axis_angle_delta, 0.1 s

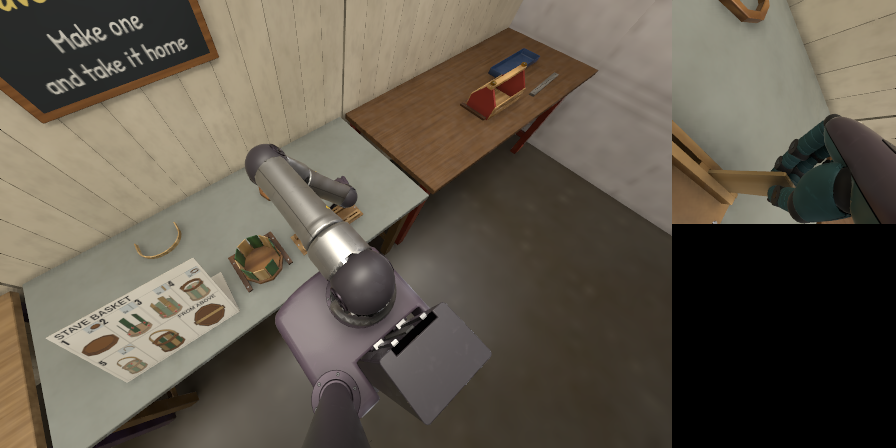R 479 -305 111, 0 -48 -88, 100 0 0, 1, tips 15 39 125, 21 54 126, 3 54 125, -10 40 66, -22 39 59. Base. Camera -6 114 1033, 37 -29 -88, -61 -79 0

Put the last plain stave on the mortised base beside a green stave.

position: 0.0 0.0 0.1; gripper: 0.0; thumb: -0.1 0.8 -0.4; index: -0.1 -0.4 -0.1; middle: 0.2 -0.3 -0.1; ring: 0.0 0.0 0.0; little: 0.1 0.0 0.1
base: 0.0 0.0 0.0
